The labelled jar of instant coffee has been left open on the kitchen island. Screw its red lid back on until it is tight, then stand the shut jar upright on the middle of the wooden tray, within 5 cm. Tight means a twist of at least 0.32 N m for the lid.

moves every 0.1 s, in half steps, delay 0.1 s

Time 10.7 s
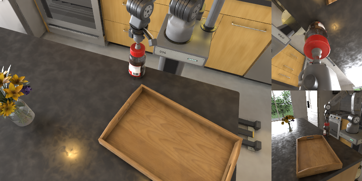C556 R504647400499600499429499430000e556552454

R502538499501546497500
R502538499503538496500
R502538499503534496500
R502538499502532499500
R502538499502530499500
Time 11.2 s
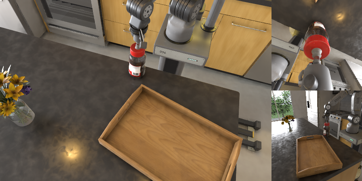C556 R504647400499600499406499465000e556552454

R502538499503528496500
R502540499503528496500
R500540500501526497500
R500538500501524497500
R501538502503526496500
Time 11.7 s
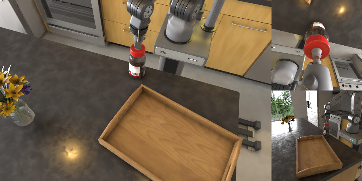C556 R505647400499600499401499484000e555552454

R501540502504526498500
R501540502503524496500
R501540502501518497500
hold
hold
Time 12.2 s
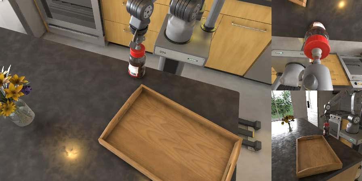C556 R504647399499600499400499501000e555552454

R502514504503504496500
R502488504503502496500
R502456504502498499500
R500424500500494500500
R502412492500492500500
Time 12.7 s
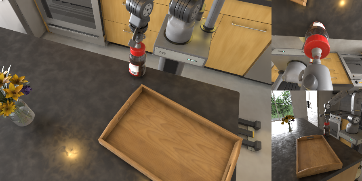C556 R505643400500600500400500502000e557552456

R506412478500492500500
R519436451500494500500
R527466424500494500500
R531488410500492500500
R533498409498492501500
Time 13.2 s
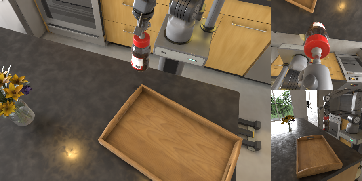C556 R508624389500600501400500495000e559551457

R534500411498492501500
R533498409500492500500
R533498409499492498500
R533498409497492499500
R533498409498492501500
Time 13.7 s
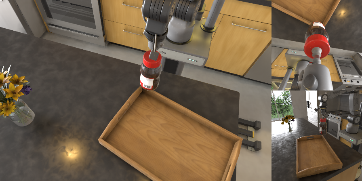C556 R518624364501600501401501487000e552554441

R533500409500492500500
R533500409500492500500
R534498411498492501500
R534498411498492501500
R533498409498494501500
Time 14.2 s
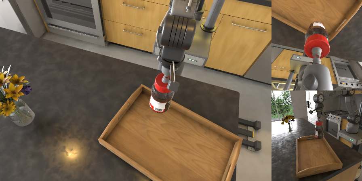C556 R527624338500600501402500479000e547562422

R533500409499494498500
R531504415499492498500
R526518429498492501500
R521534446498494501500
R511538469498496501500
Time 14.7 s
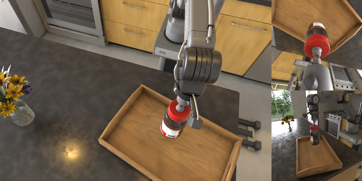C556 R536627313500600501404500472000e548580399

R502534487
R502518499500498500500
hold
hold
hold
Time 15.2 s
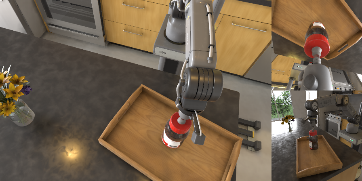C556 R537634310500600500405500470000e548582397

hold
hold
R498496501
hold
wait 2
R498526501
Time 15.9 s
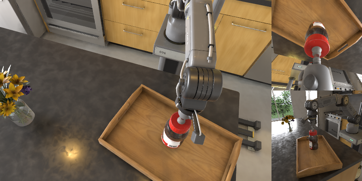C556 R537634310500600500405500470000e548582397

R498552501
R499542498
R500516500
R501506502
R500504500
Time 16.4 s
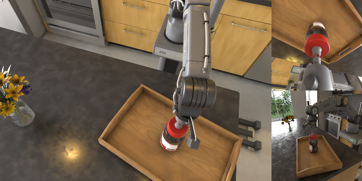C556 R537643310500600500405500470000e547583396

hold
hold
R500504500500500500530
hold
hold
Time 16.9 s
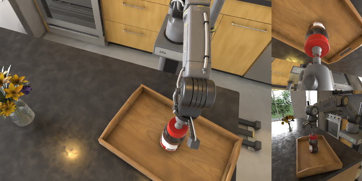C556 R537643310500600500405500470000e547583396

hold
hold
hold
R500500500
R498486501
R500468504e494494506
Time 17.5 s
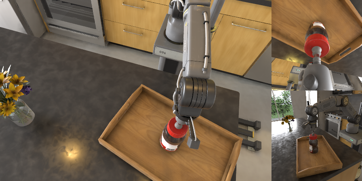C556 R537642310500600500405500470040e547583396

R503452514
R505444531
R509454550
R509470559
R509480554
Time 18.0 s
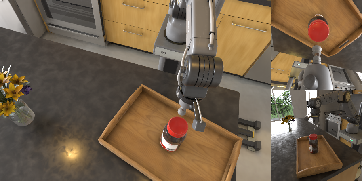C556 R538630319500600500405500470040e548575404

R508486544
R503492523
hold
hold
hold
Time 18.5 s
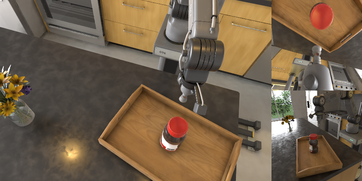C556 R539628326500600500405500470040e549567412

hold
hold
hold
hold
hold
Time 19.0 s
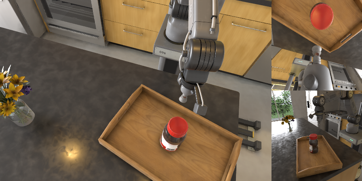C556 R539628326500600500405500470040e549568412

hold
hold
hold
hold
hold
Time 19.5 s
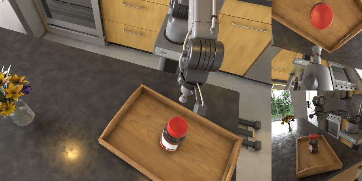C556 R539628326500600500405500470040e549568412

done
